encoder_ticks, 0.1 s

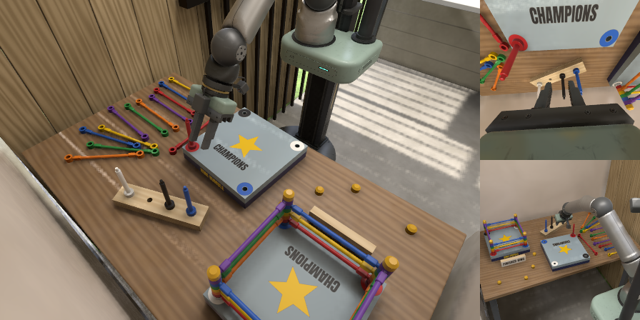R joints -23 43 -18 87 14 21 2, 728 110 162, 51 -1 -86, 1 100 0, 32. Torso joints 505. Base. Camera 1034 531 654, -49 -46 -74, -67 74 -2
1789,2539,1849,3043,2206,2284,2070,32,505,0,0,2048

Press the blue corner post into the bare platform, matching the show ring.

1781,2654,1845,2886,2210,2351,2105,32,505,0,0,2048
